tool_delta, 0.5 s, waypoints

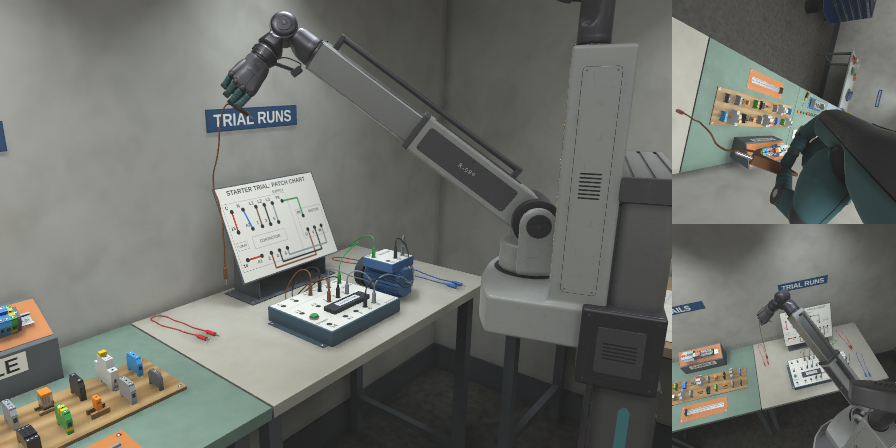R -255 61 1323, -66 70 28, -7 31 -95, 0, tips 17 41 103, 20 52 103, 7 33 76, -8 29 69, -18 31 61. Base. Camera 667, 0 26 97, 100 1 0

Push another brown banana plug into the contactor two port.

R500500500t501503499i500496497m500500500r500500498l501501501 B500500500
